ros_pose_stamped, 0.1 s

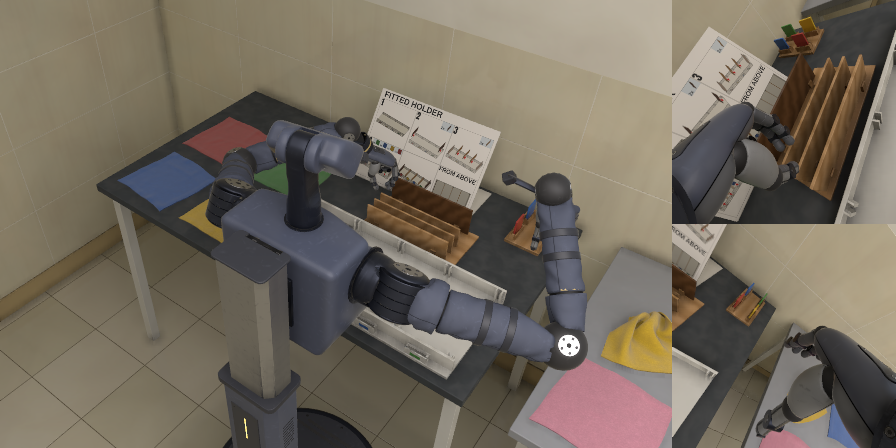R 485 -370 319, 0 0 -100, 100 0 0, 96, tips 15 -12 123, 21 106 124, 4 106 125, -13 107 122, -28 104 102. L 591 138 149, 1 -3 -100, -76 65 -2, 21, tips 15 -29 125, 24 -64 126, 7 -64 125, -10 -41 66, -21 -39 60. Base. Camera -742 -638 1336, 62 43 -66, 59 -81 2
right_pose: {position: {x: 0.4854, y: -0.3698, z: 0.3186}, orientation: {x: 0.707, y: 0.707, z: 0.000, w: 0.000}}
right_gripper: {position: 0.0960}
right_thumb: {thumb_x: 0.0149, thumb_y: -0.0120, thumb_z: 0.1231}
right_index: {index_x: 0.0211, index_y: 0.1056, index_z: 0.1242}
right_middle: {middle_x: 0.0039, middle_y: 0.1063, middle_z: 0.1253}
right_ring: {ring_x: -0.0126, ring_y: 0.1067, ring_z: 0.1216}
right_little: {little_x: -0.0282, little_y: 0.1044, little_z: 0.1022}
left_pose: {position: {x: 0.5905, y: 0.1376, z: 0.1491}, orientation: {x: 0.419, y: -0.908, z: 0.013, w: 0.002}}
left_gripper: {position: 0.0205}
left_thumb: {thumb_x: 0.0151, thumb_y: -0.0289, thumb_z: 0.1246}
left_index: {index_x: 0.0240, index_y: -0.0645, index_z: 0.1255}
left_middle: {middle_x: 0.0065, middle_y: -0.0644, middle_z: 0.1254}
left_ring: {ring_x: -0.0096, ring_y: -0.0405, ring_z: 0.0658}
left_little: {little_x: -0.0212, little_y: -0.0391, little_z: 0.0601}
base: {forward: 0.0000, left: 0.0000, turn_left: 0.000}

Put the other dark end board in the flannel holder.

right_pose: {position: {x: 0.4853, y: -0.3698, z: 0.3186}, orientation: {x: 0.707, y: 0.707, z: 0.000, w: 0.000}}
left_pose: {position: {x: 0.6134, y: 0.1164, z: 0.1509}, orientation: {x: 0.481, y: -0.877, z: 0.008, w: -0.002}}
left_gripper: {position: 0.0204}
left_thumb: {thumb_x: 0.0154, thumb_y: -0.0288, thumb_z: 0.1242}
left_index: {index_x: 0.0242, index_y: -0.0644, index_z: 0.1257}
left_middle: {middle_x: 0.0065, middle_y: -0.0646, middle_z: 0.1255}
left_ring: {ring_x: -0.0096, ring_y: -0.0406, ring_z: 0.0657}
left_little: {little_x: -0.0210, little_y: -0.0391, little_z: 0.0602}
